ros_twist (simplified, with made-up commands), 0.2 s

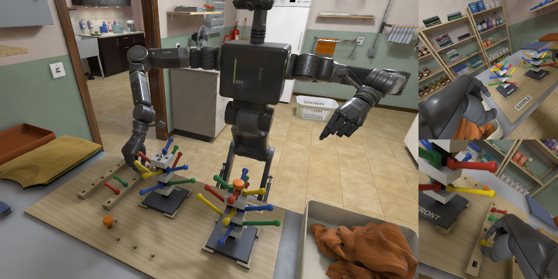R 481 -322 64, 0 11 -99, 100 -6 -1, 9, tips 15 30 125, 15 65 126, 6 43 74, -9 40 66, -21 39 59. L 361 325 313, 15 -39 -91, -93 26 -26, 18, tips 15 -24 124, 16 -70 125, 6 -44 74, -10 -40 66, -22 -39 60. Base. Camera 1063 235 644, -80 -34 -50, -40 92 2

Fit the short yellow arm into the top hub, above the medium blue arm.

right_twist: {linear: {x: -0.006, y: -0.002, z: -0.030}, angular: {x: 0.02, y: 0.04, z: -0.04}}
right_gripper: {position: 0.003}
right_thumb: {thumb_x: 0.000, thumb_y: 0.018, thumb_z: 0.000}
right_index: {index_x: 0.001, index_y: -0.024, index_z: 0.001}
right_middle: {middle_x: 0.000, middle_y: 0.000, middle_z: 0.000}
right_ring: {ring_x: 0.000, ring_y: 0.000, ring_z: 0.000}
right_little: {little_x: 0.000, little_y: 0.000, little_z: 0.000}
left_twist: {linear: {x: 0.000, y: 0.000, z: 0.000}, angular: {x: 0.00, y: 0.00, z: 0.00}}
left_gripper: {position: 0.018}
left_thumb: {thumb_x: 0.000, thumb_y: 0.000, thumb_z: 0.000}
left_index: {index_x: 0.000, index_y: 0.000, index_z: 0.000}
left_middle: {middle_x: 0.000, middle_y: 0.000, middle_z: 0.000}
left_ring: {ring_x: 0.000, ring_y: 0.000, ring_z: 0.000}
left_little: {little_x: 0.000, little_y: 0.000, little_z: 0.000}
cmd_vel: {linear: {x: 0.000, y: 0.000}, angular: {z: 0.00}}
